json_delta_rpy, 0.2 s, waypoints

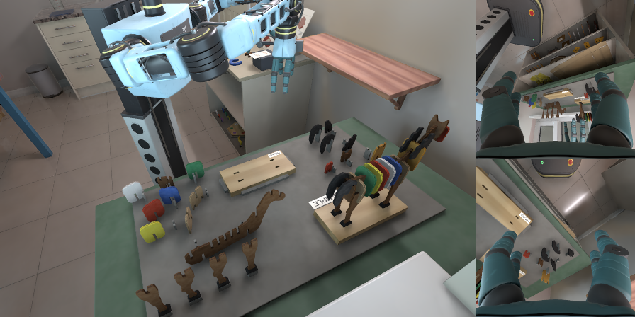R 474 -7 1053, 0 0 -100, 0 100 0, 112, tips 19 -66 131, 19 66 131, -19 66 131, -19 -66 131. L 340 298 1037, 5 -48 -87, 99 16 -3, 112, tips 19 66 131, 19 -66 131, -19 -66 131, -19 66 131. Base. Camera 583 -768 1419, -26 68 -68, 95 29 -7

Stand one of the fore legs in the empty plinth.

{"right": {"position": {"x": -0.1, "y": -0.2, "z": -0.2}, "rotation": {"roll": 0.1, "pitch": 0.0, "yaw": 0.0}}, "left": {"position": {"x": 2.0, "y": 5.6, "z": -2.0}, "rotation": {"roll": 3.9, "pitch": -0.6, "yaw": -0.8}}, "base": {"forward": 0.0, "left": 0.0, "turn_left": 0.1}}
